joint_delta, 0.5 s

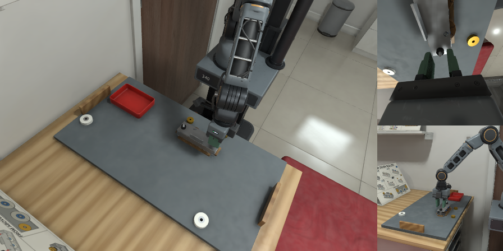R joints -20 29 109 0 42 -71, 472 146 88, 1 0 -100, -100 0 -1, 30. Torso joints 461. Camera 948 244 726, -57 -25 -78, -52 84 12

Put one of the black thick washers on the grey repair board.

R500530501500469500500
